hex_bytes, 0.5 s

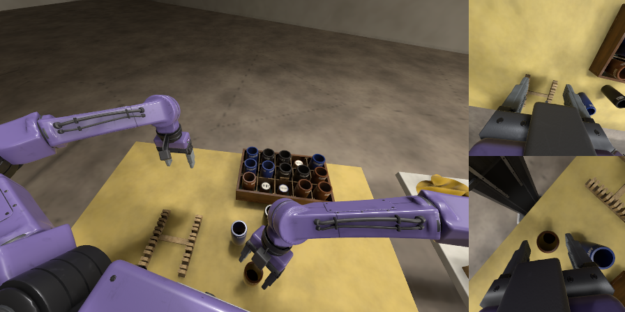R 56 561 88, -29 91 -28, -69 0 73, 72. L -186 479 392, 0 100 -1, 99 0 -10, 72. Base. Head 18 49. Camera 701, 0 75 66, 100 0 0

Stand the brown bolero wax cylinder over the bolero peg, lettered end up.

7C17F98798008008003B28008008008008008003CD800800800800800
